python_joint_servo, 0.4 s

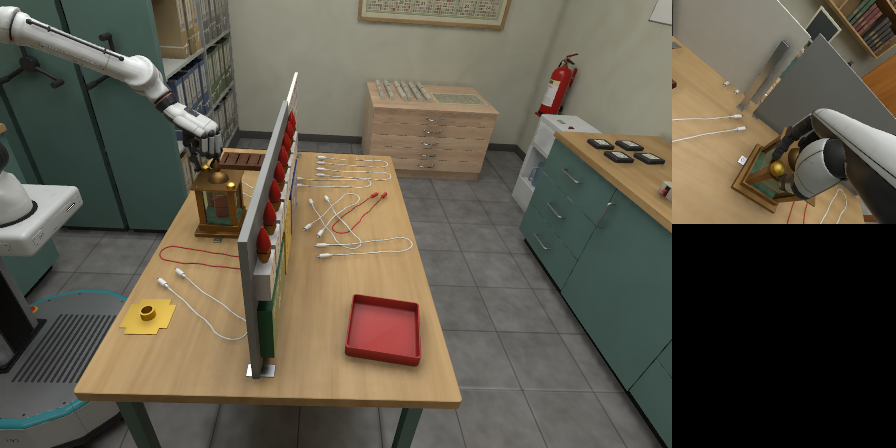R joints -15 6 109 -36 37 23, 645 114 193, 1 -9 -100, 100 -2 1, 6, tips 5 47 177, 37 85 178, 9 63 99, -14 58 88, -31 58 80. Torso joints 471. Base. Camera 994 -990 753, 5 82 -57, 100 -2 6
arm.servo_j([-0.258, 0.097, 1.903, -0.627, 0.654, 0.393])
arm.gripper.move(0.006)
arm.move_thumb(0.005, 0.047, 0.177)
arm.move_index(0.037, 0.085, 0.178)
arm.move_middle(0.009, 0.063, 0.099)
arm.move_ring(-0.014, 0.058, 0.088)
arm.move_little(-0.031, 0.058, 0.080)
torso.move(0.471)
base.move(0.000, 0.000, 0.000)

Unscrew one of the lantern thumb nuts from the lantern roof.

arm.gripper.move(0.005)
arm.move_thumb(0.022, 0.050, 0.175)
arm.move_index(0.023, 0.080, 0.176)
arm.move_little(-0.030, 0.058, 0.079)
